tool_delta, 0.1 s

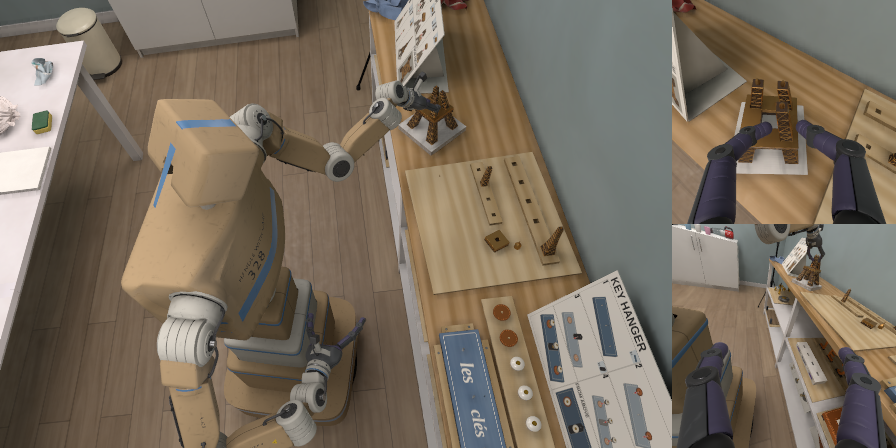R -119 1257 443, 24 33 91, 96 -19 -18, 126, tips 0 -74 146, 0 74 147. L 204 1212 1156, 61 67 42, 65 -12 -75, 27, tips 0 22 146, 0 -22 146. Base. Camera 1381, -8 86 51, 100 9 0

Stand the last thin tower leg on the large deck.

R500500500500500500500 L518497456501500499501t500500500i500500501
